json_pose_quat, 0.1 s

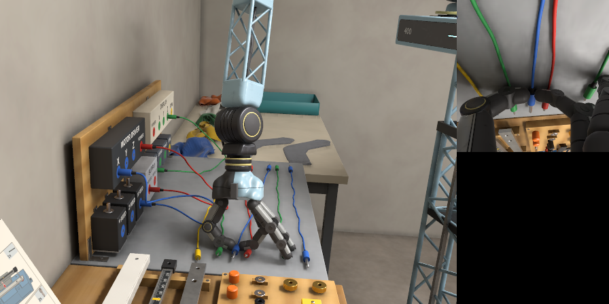R 673 220 5, 3 29 -96, -94 33 7, 6, tips 0 -17 157, 30 117 164, 0 13 159, -30 111 167. Base. Camera 880 1143 529, -18 -94 -30, -98 18 4
{"arm": {"position": [0.673, 0.220, 0.005], "rotation": [0.094, -0.567, 0.811, 0.112], "gripper": 0.006, "thumb": [0.000, -0.017, 0.157], "index": [0.030, 0.117, 0.164], "middle": [0.000, 0.013, 0.159], "ring": [-0.030, 0.111, 0.167]}, "base": [0.000, 0.000, 0.000]}

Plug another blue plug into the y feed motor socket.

{"arm": {"position": [0.674, 0.220, 0.002], "rotation": [0.096, -0.567, 0.811, 0.110], "gripper": 0.000, "thumb": [0.000, 0.006, 0.142], "index": [0.030, 0.110, 0.169], "middle": [0.000, -0.022, 0.132], "ring": [-0.030, 0.103, 0.172]}}
